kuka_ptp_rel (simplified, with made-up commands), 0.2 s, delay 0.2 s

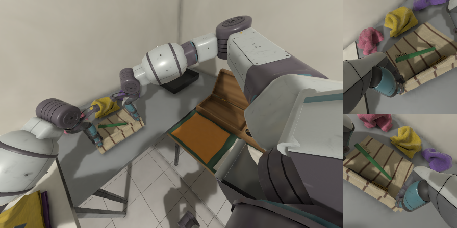R joints 122 53 -114 112 74 -65 63, 648 -218 882, -40 0 -92, 92 0 -40, 0, tips 19 47 154, 26 62 154, 6 62 155. L joints 81 28 -62 107 50 -101 64, 648 5 876, -40 0 -92, -92 0 40, 0, tips 20 -48 154, 32 -63 155, 5 -61 155. Torso joints 452. Base. Head -45 48. Camera 186 -56 1407, 47 -47 -74, -71 -71 0

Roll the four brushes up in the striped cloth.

R: PTP_REL {A1 0.25, A2 -1.22, A3 -0.06, A4 -2.62, A5 3.26, A6 -0.54, A7 -2.41}
L: PTP_REL {A1 0.67, A2 -0.77, A3 0.50, A4 -2.59, A5 1.72, A6 -0.39, A7 -1.43}
L: GRIP(0.1)
SET_torso({t1 -1.9})
